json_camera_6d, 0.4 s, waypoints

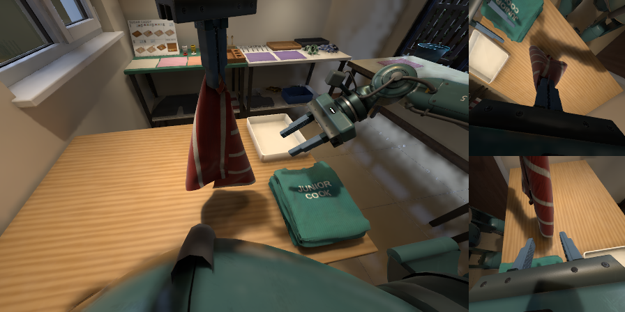R 136 -35 409, -77 48 43, -18 -80 57, 50. L -29 -120 257, 0 69 72, -77 46 -44, 2. Base. Head -10 46. Camera 1316, 0 -69 -72
{"right": {"position": [0.136, -0.035, 0.409], "rotation": [-0.616, -0.362, -0.699, -0.178, -0.801, 0.571], "gripper": 0.050}, "left": {"position": [-0.029, -0.120, 0.257], "rotation": [0.636, 0.555, -0.536, -0.772, 0.461, -0.439], "gripper": 0.002}, "base": [0.000, 0.000, 0.000], "head": [-0.173, 0.804]}

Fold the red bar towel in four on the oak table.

{"right": {"position": [0.145, -0.029, 0.407], "rotation": [-0.702, -0.346, -0.623, -0.174, -0.765, 0.621], "gripper": 0.050}, "left": {"position": [-0.034, -0.097, 0.286], "rotation": [0.827, 0.405, -0.389, -0.562, 0.597, -0.572], "gripper": 0.001}, "base": [0.000, 0.000, 0.000], "head": [-0.174, 0.805]}
